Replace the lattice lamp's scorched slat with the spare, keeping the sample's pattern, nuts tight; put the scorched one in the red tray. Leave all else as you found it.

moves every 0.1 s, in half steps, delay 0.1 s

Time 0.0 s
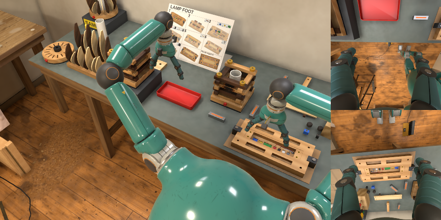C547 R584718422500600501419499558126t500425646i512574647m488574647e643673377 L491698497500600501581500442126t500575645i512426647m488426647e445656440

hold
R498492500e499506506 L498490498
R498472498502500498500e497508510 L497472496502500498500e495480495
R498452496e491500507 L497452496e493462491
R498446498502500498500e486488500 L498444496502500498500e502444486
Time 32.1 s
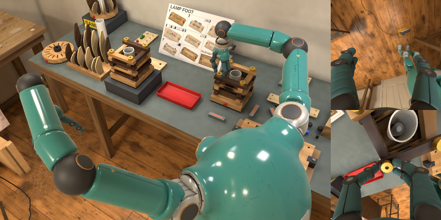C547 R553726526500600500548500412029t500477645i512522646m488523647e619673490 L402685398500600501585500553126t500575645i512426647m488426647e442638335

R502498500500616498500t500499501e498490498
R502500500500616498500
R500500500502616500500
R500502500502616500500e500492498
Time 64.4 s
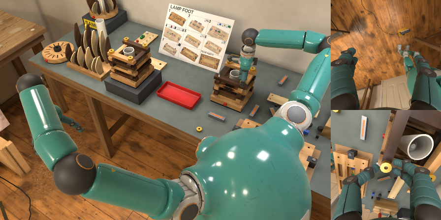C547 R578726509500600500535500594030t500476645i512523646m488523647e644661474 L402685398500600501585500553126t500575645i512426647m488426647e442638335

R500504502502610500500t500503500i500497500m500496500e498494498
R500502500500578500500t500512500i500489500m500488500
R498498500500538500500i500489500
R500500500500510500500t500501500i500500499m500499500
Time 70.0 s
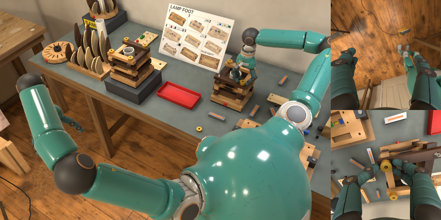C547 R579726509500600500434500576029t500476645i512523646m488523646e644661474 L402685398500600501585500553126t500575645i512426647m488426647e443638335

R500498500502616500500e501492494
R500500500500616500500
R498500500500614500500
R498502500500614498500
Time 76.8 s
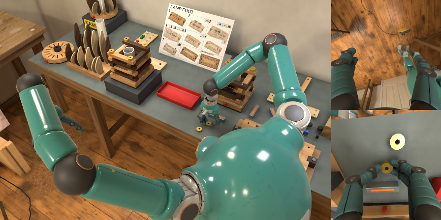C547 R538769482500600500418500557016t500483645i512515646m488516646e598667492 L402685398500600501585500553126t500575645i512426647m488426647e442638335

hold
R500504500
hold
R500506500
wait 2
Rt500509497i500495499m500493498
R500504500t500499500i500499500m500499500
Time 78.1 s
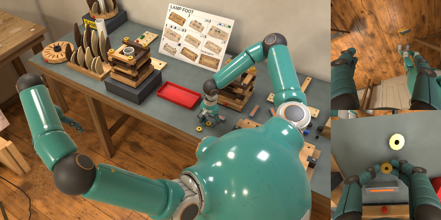C547 R538769482500600500418500557020t500480644i512517645m488518645e598668492 L402685398500600501585500553126t500575645i512426647m488426647e442638335

Rt500490501i500510501m500510501
Ri500509502m500509502
Rt500494501i500508502
Ri500505502
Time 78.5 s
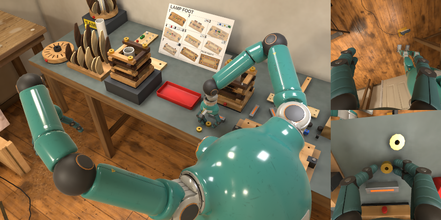C547 R538769482500600500418500557036t500472645i512525645m488525646e598667492 L402685398500600501585500553126t500575645i512426647m488426647e442638335

Rt500507499i500497500m500497500
Rt500516496i500490498m500490498
Rt500521493i500486496m500486496
R502488498t500496501i500503501m500503501
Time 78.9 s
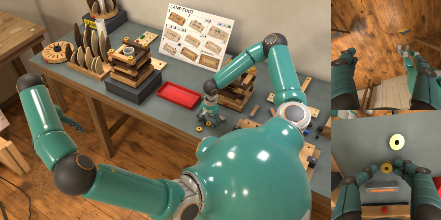C547 R538769482499600500418499557030t500476644i512523646m488523646e598667492 L402685398500600501585500553126t500575645i512426647m488426647e442638335

R502462500t500489504i500509503m500508503
R500432500500504500500t500487504i500511503m500509503e520458486
R500410500500512500500t500495501i500504501m500504501e527446479
R498394500500532500500t500499500m500501500
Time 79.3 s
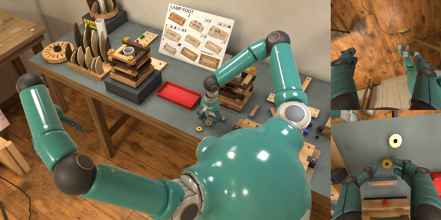C547 R538762482500600500418500558036t500473646i512526647m488526647e601663490 L402685398500600501585500553126t500575645i512426647m488426647e442638335

R498388502500558500500t500502499i500499499m500499499
R502394500498578498500t500501500
R503392504500588498500t500501500i500499500e528446469
R514398516500594500500e534448466
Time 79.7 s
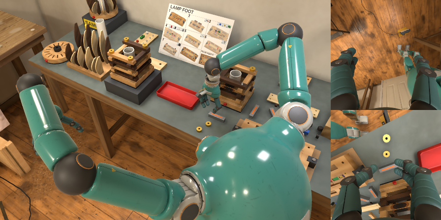C547 R538738482500600500447500585037t500472645i512527646m488526647e608652485 L402685398500600501585500553126t500575645i512426647m488426647e442638335

R535412530500596500500
R557438549500598498500
R573468565500596498500
R580490572500596500500
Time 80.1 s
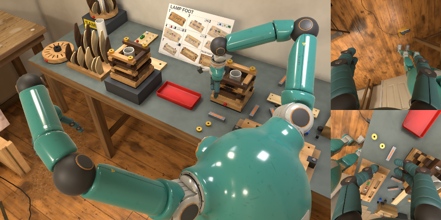C547 R545719489500600500515500599037t500473645i512526647m488526646e618644478 L402685398500600501585500553126t500575645i512426647m488426647e442638335

R582500574500596500500e556516485
R582502574500596498500
R582500574500596498500
R582500574502594498500
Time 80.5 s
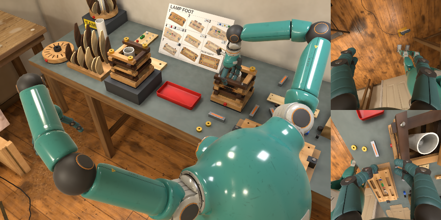C547 R563718505499600500577501564037t500473645i512526647m488526646e631648475 L402685398500600501585500553126t500575645i512426647m488426647e442638335

R582502574502594498500
R582502574500596498500
R580500572500596498500
R573500565500586498500e514520502
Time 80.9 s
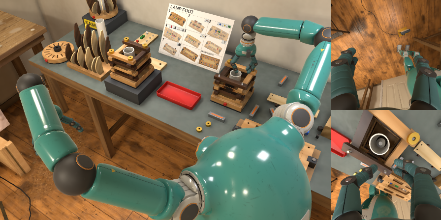C547 R581718521499600500600501497037t500473645i512526647m488526646e638653473 L402685398500600501585500553126t500575645i512426647m488426647e442638335

R560502554502570498500e507518505
R542504537502548498500
R522508521500524498500
R509506509500508500500
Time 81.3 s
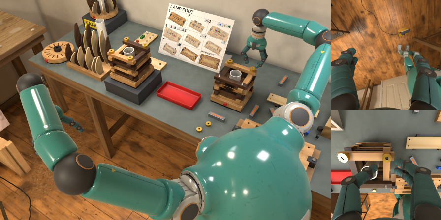C547 R594719533500600500585500447037t500473645i512526647m488526646e640656474 L402685398500600501585500553126t500575645i512426647m488426647e442638335

hold
hold
hold
hold
hold
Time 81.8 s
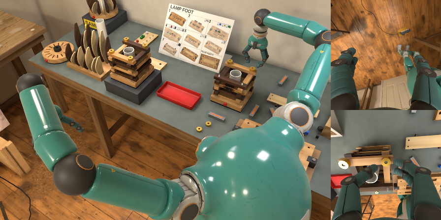C547 R595719534500600500583500444037t500473645i512526647m488526646e640656474 L402685398500600501585500553126t500575645i512426647m488426647e442638335

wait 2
R498514500
R496528500
R498532500
R500526502
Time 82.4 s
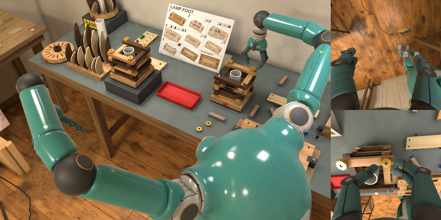C547 R595722534500600500583500444037t500473645i512526647m488526646e640657475 L402685398500600501585500553126t500575645i512426647m488426647e442638335

R500520500
R500514500t500504500i500495500m500496500
R500508500t500512500i500487500m500489500
Rt500512500m500489500
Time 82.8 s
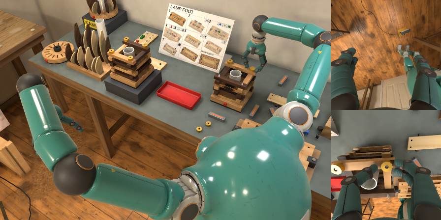C547 R595727534500600500583500444035t500473645i512525647m488525646e639658475 L402685398500600501585500553126t500575645i512426647m488426647e442638335

Rt500511500m500488500
R500500500500498500500t500501500i500498499m500499500
R500500500500494500500t500508497i500492497m500495498
R500502500500490500500t500515493i500487495m500490495
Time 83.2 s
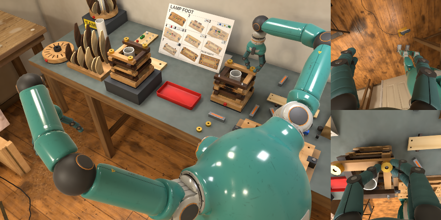C547 R595727534500600500583500444019t500481647i512518648m488518648e639658475 L402685398500600501585500553126t500575645i512426647m488426647e442638335

R500502500500480500500t500520490i500483493m500486494
R500500500500464500500
R500500500500432500500t500520491i500482493m500486495
R500498498500400500500e502500498
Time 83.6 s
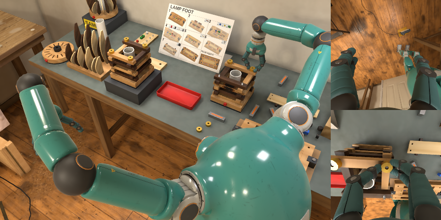C547 R595727534500600500591500458017t500483645i512517647m488517646e640658475 L402685398500600501585500553126t500575645i512426647m488426647e442638335

R500498498500386500500
R500500500500384502500
R500500500500384502500
R502498500500384500500e502502498
